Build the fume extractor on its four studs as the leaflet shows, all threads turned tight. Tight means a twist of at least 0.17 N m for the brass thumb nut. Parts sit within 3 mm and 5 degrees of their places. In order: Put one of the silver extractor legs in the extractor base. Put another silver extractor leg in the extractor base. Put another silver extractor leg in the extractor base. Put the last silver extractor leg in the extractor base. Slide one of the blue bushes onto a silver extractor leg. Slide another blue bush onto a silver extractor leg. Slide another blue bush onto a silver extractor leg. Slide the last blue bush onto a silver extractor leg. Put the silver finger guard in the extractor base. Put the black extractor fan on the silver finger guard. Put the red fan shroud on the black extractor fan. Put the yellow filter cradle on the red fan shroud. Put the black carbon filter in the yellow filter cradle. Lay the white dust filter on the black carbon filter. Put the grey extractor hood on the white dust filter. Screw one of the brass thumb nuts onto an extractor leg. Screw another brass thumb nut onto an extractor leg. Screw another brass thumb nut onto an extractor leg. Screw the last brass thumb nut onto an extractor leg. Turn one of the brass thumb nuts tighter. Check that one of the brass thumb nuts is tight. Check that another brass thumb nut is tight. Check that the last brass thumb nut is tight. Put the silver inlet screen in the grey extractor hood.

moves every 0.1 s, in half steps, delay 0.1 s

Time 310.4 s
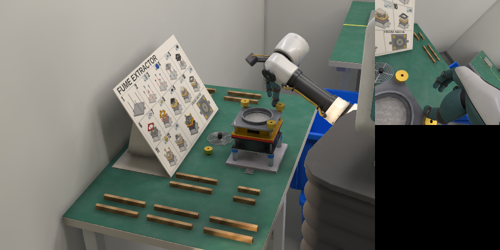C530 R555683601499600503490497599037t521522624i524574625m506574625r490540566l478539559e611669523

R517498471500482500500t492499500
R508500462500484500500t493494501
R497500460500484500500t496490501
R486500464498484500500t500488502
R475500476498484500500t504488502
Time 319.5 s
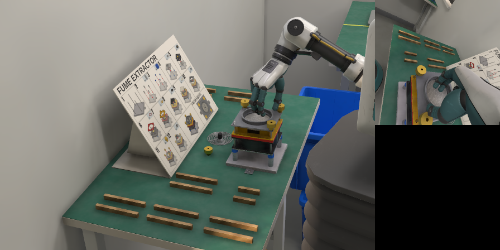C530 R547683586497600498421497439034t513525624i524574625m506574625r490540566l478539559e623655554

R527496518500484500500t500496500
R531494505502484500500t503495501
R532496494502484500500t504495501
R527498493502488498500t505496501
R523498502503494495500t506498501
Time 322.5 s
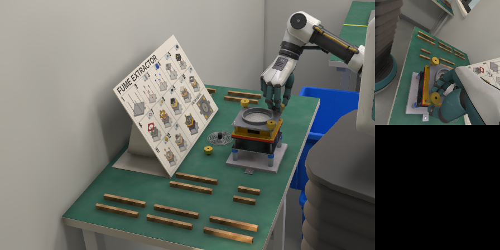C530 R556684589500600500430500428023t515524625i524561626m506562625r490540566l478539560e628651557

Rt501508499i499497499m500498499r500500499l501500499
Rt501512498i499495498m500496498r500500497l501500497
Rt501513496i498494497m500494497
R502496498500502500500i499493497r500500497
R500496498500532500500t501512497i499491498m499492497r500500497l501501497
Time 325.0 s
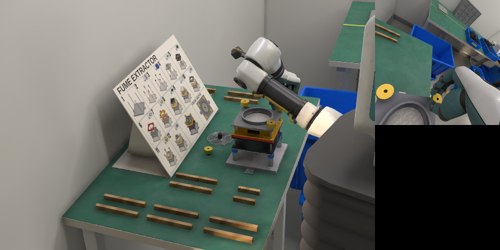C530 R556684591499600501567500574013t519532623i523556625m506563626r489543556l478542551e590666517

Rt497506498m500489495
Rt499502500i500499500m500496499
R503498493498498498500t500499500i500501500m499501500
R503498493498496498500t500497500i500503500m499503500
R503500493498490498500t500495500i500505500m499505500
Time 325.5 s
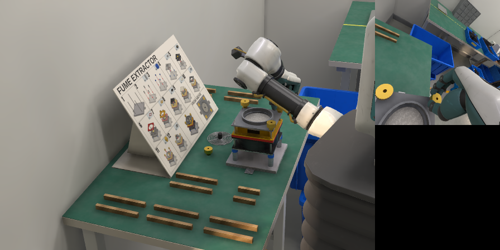C530 R556683590500600501567500574015t519531624i524557625m506565627r489543556l478542551e589666517

R501500496500460500500t498491500i500513500m500508499r500499502l500499501
R502500498500424500500t497495501i500513500m500506499r500498506l501498505
R502498498500400500500i499512499m501502499r500499505l500499504
R502496500500394500500i499503500r500499503l501499503
R500496498500392500500t499500500i500499500r501498503l501498503
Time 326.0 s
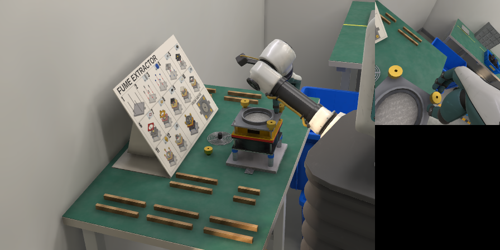C530 R556684590500600500519500598034t516523625i524573625m506572625r490541561l478540555e603670512

R500496498502392500500t499500500i500497501r501498504l501498503
R500496498502392500500
R497496496500394502500i500499500r500500502
R499498496498396500500l500501501
R499498496498398500500r500501501
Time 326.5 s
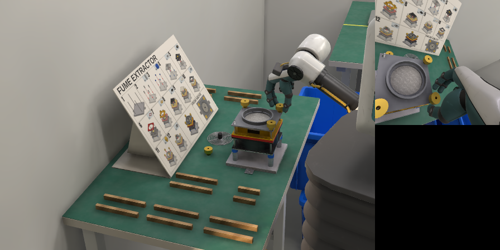C530 R556684590500600501431500572032t515523625i524570625m507571625r491539565l479538558e633667530

R499498496498398500500l500501501
R500496498498398500500l500500501
R500494498498424502500
R498494500498462502500
hold
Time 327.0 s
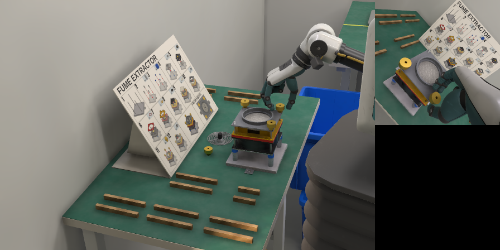C530 R556684589500600501400500502032t515523625i524570625m507571625r491540566l478539559e646652549

Rt500502500i500499500m500498500
Rt500506500i500496500m500495500
R500498498m500495500
Rt500505500i500496500m500495500
Rt499500500i500495500m500495500
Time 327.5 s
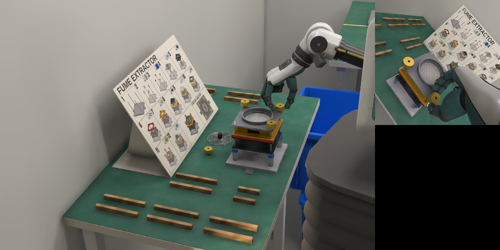C530 R556684589500600500400500501024t515527625i524567625m507566625r491540566l478539559e647652550

Rm500495500
Ri500495500m500494500
Ri500495500m500500499
Ri500495500
Rt500504499i500499500m500497499
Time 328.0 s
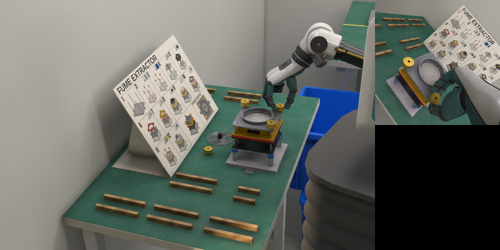C530 R556684589500600500400500501020t515526625i524561626m507563626r491540566l478539559e646652550

Rt501515496i499495498m499492498r499500499l500501499
Rt502520494i498493497m499489497r500500497l501500497
Rt502521493i498491496m499489495l501501497
Rt502521493i498490496m500488495r500500497
Rr500500497l501501498
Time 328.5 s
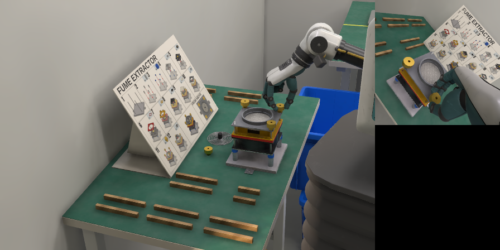C530 R556684589500600500400500501016t516529624i524560625m506561625r490540563l479540556e647652550

R498498500500524500500l500500498
R498498498500564500500t501521493r500500497l500500498
R498496498500572500500t501522493r500500497l500500498
R500496500500542500500t503525491i498490496m498486493l500501498
Rt505522493i499493498m498486494r500501498l500501498
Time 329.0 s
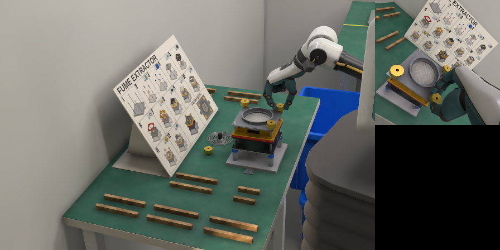C530 R556684589499600500407500537015t512530624i523558624m507562626r491540559l479540553e644659541

R500498502t507524492i499492497m498484493l500501498
Rt507527490i498491497m499483492r499501498
R500498500502504498500t507528489i498490496m499482491r499501499l500501499
R498498500502526498500
R498498500500548500500t507528489m497482491r500502499
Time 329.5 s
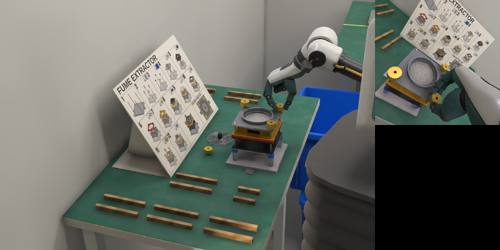C530 R556684589500600500410500544014t512530624i524557624m509562626r490541557l478542551e642661538

R500498500500562500500t508528489
R500498502502566498500
R500498502502566498500
R500496502500564498500
R500496502500566498500
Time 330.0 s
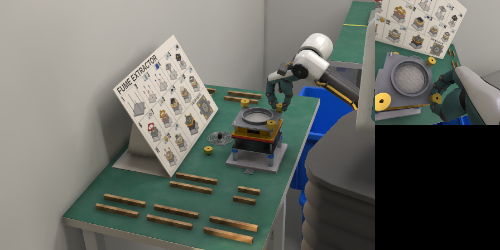C530 R556684589499600500447500585014t511531624i524556624m505562626r490543556l478542551e623670521

R500496502502566498500t511528489
R500496502502566498500
R500496500502562498500
R502496500502540500500t515528489m500481490
R502496500
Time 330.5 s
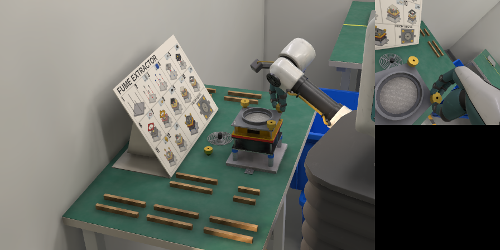C530 R556684589500600500495500600013t508531623i525555624m506562626r490543556l478542551e606671512

R502496500500504500500t518528489i497492497
hold
hold
R502496500500526498500t519529488m498480490
R502496500500552498500
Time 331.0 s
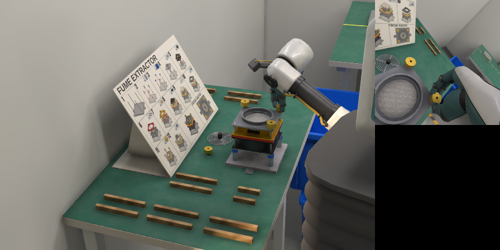C530 R556684590500600500502500600014t509531623i525556624m507562625r490543556l478542551e604671512

R502498500500566500500t519529488i496490495
R502498500500568500500
R502496500500568500500
R507496495500564498500t499516494i498491497m497476487
R504496487500540500500t491509496m498485494
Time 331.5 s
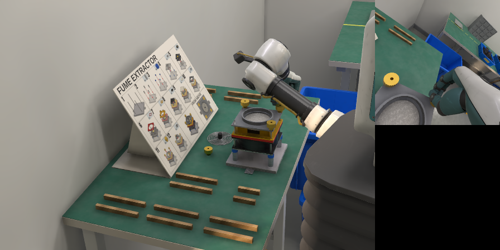C530 R556684592500600501556499583000t528550617i522554623m508557624r490543556l478542551e592667515

hold
R497496484t491510496i499489496m498486494
R498498486496500499500t492510496
Rt492511495i498487495m497483492
Ri497486495
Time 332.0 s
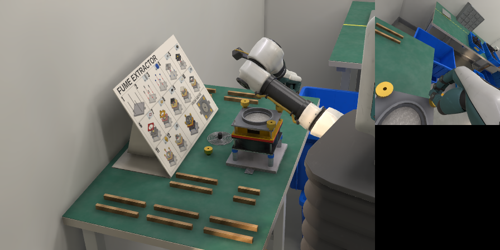C530 R556683591500600501562499578000t527550618i523556625m508559626r490543556l478542551e591666516

R498496488t492508497i498488496m497485493r500500501
R498486488t493494502i500499498m501496496r500498503l501499503
R498478488t490478506i501511500m502509499r500498506l501497505
R496474489t489472506i501513500m501513499l500498504
R499480492t489473505i501514501m501514500
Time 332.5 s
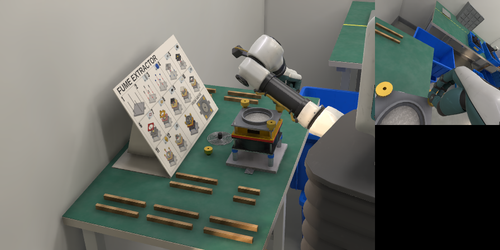C530 R556680590500600500562500578015t520534623i523564625m506564625r490541561l479539555e589666516

Rt494488501m501508500r500500502l500500502
Rm500502500r500500502
Rr500500502
Rr500500502l500500502
R497496496500496500500t500499500i500502500m500501500r500500502
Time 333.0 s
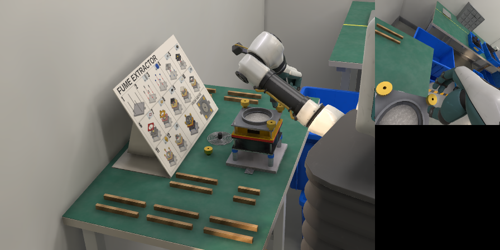C530 R556680590500600500562500578035t515522624i524572625m506572625r490541564l478539558e589666517

R494490499502482502500
R489486504503466504500r500500501l501500501
R490484510503452506500
R491484516503446504500
R493482517500444500500
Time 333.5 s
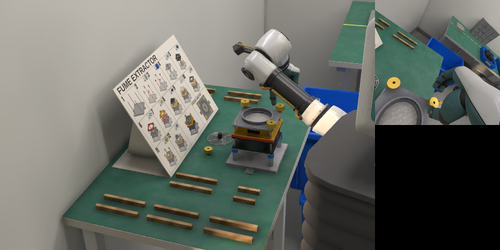C530 R554677592497600501535500594037t515521624i524574625m506573625r490541566l479539559e594667517

R493476519500442498500
R489480520500442498500
R487486519502442498500
R485492517502442498500
R485494517500442500500t500499500
